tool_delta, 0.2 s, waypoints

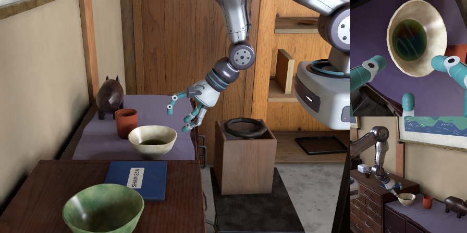R 14 398 907, -63 77 6, -30 -32 90, 56, tips 0 -34 123, 30 17 123, -30 17 123. Camera 516, 0 39 92, 100 1 0

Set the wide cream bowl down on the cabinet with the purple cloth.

R510506481505491500501t500500500i501500500m499500500
